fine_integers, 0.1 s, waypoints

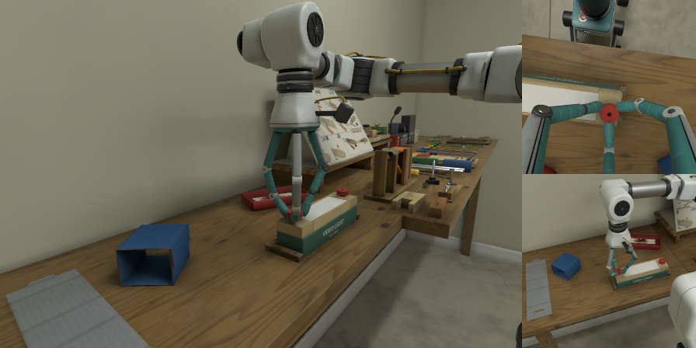R 374 138 76, 0 0 -100, 35 93 0, 21, tips 0 -16 199, 14 10 198, -15 9 199. Camera 90 526 256, 67 -71 -22, -73 -68 -3
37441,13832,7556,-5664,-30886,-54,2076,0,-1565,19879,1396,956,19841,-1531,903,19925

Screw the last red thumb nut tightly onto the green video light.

37525,13866,7444,-16052,-26981,-53,610,-100,-60,19421,-821,-237,18857,1154,-328,18823
